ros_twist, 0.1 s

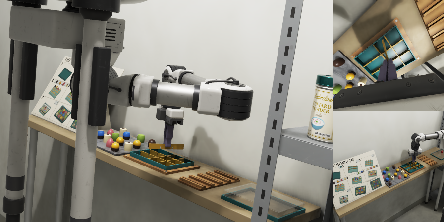R 593 50 73, 1 -1 -100, -39 -92 0, 2. Camera -502 -987 440, 71 69 -17, 71 -70 12

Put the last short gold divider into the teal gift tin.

twist: {linear: {x: -0.005, y: 0.140, z: -0.032}, angular: {x: -0.02, y: 0.00, z: 0.90}}
gripper: {position: 0.000}
